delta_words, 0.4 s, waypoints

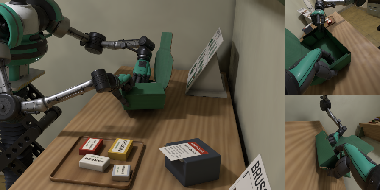R -49 450 1310, 45 80 39, 5 -46 89, 43, tips 13 13 124, 22 68 124, 6 75 123, -10 40 61, -21 39 56. L -26 493 1538, -18 98 -2, 2 3 100, 18, tips 14 -26 126, 23 -59 124, 6 -58 124, -10 -42 58, -21 -41 53. Base. Camera 533, 1 32 95, 100 -2 0

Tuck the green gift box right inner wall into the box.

R right 1 down 13 away 1 tipnear 13 tipleft 1 close 24t505531493i499496499m499490499r500501496l500501497 L left 1 down 1 near 3 tipaway 0 close 15t502481495i500502499m500501500r500500499l500499499 B500500500
